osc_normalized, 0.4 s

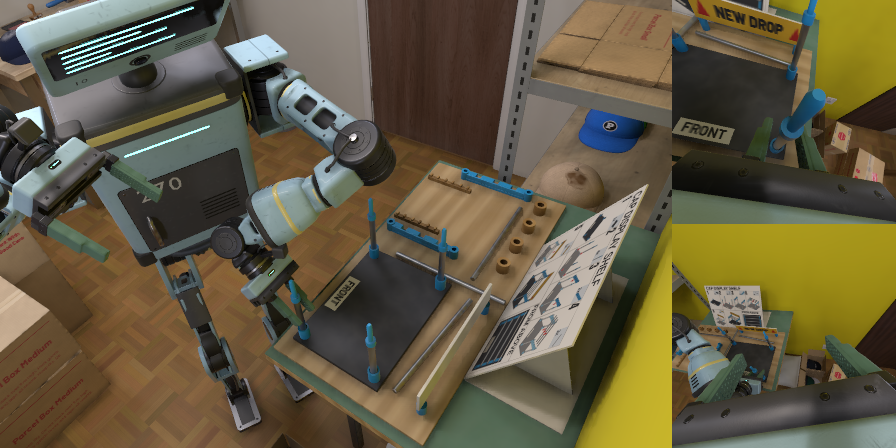R 447 -101 510, 61 56 -57, 70 -71 5, 110. L 419 103 109, 65 32 -69, 44 -90 0, 32. Base. Camera 1010 -37 937, -66 27 -70, 47 88 -10

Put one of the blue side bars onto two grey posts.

[0.000, 0.000, 0.000, 0.000, 0.000, 0.000, -1.00, -0.104, -0.050, 0.027, 0.000, 0.000, 0.000, 0.42, 0.000, 0.000, 0.000]
